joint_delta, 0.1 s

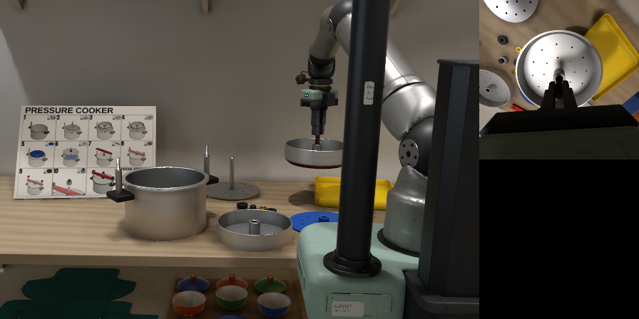R joints -21 50 -23 62 19 72 -41, 690 107 227, 0 0 -100, 64 -77 0, 12. Torso joints 580. Base. Camera -830 323 498, 97 1 -23, 1 -100 2

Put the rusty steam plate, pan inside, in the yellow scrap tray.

R549539508458503499468488 B500500500
